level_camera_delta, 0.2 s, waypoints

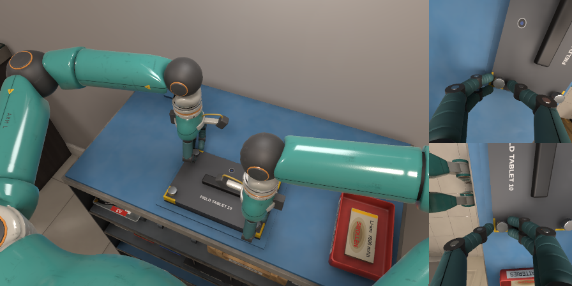R 61 646 289, 0 100 -1, 40 0 92, 23, tips 0 -20 145, 12 20 147, -12 20 147. L -71 646 477, 1 100 1, -20 1 -98, 23, tips 0 20 145, 12 -20 147, -12 -20 146. Base. Camera 700, -3 79 61, 100 4 0

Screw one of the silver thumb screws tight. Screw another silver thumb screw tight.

R502500499500443501501t500500500i500501500m500501500 L502501500500443500501t500501500i500499500m500499500 B500500500
